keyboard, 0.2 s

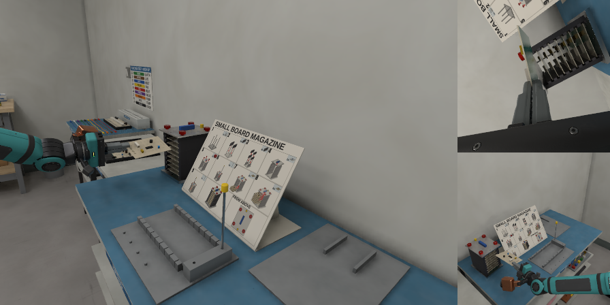R -351 285 870, 82 2 57, -18 95 24, 1. Base. Camera 463, 1 32 95, 100 -4 0

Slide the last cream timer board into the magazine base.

> a2 r2 w33 k7 e2 l6 x1
